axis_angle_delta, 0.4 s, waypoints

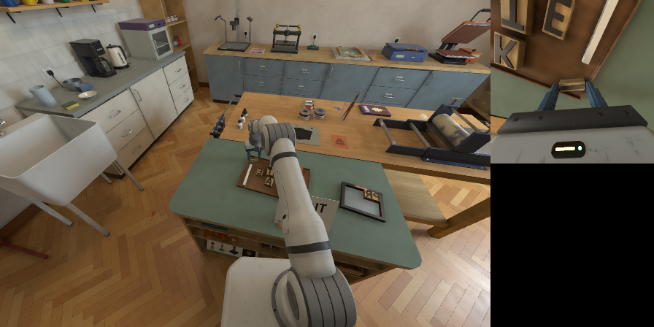R 757 143 33, 1 0 -100, -23 97 0, 54. Base. Camera 4 155 769, 69 4 -73, 6 -100 0

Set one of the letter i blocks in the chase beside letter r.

position: 0.0 0.0 0.0; rotation: 0.55 -0.65 -0.53 0.2; gripper: 4.1
base: 0.0 0.0 0.0
